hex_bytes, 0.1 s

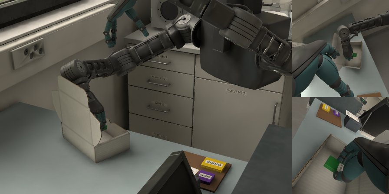R -190 782 1372, 1 100 0, 64 0 -77, 27, tips 15 25 124, 21 67 125, 4 67 125, -12 66 122. L -59 425 1326, 31 95 -8, 92 -33 -23, 96, tips 15 12 123, 21 -106 124, 4 -106 125, -12 -107 122. Base. Camera 859, 0 43 90, 100 1 0

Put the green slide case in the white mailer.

7FB8028AF800800800DE3800800800800800800800800800800800800800800800800800800000800800800800800800800800800800800800800800800
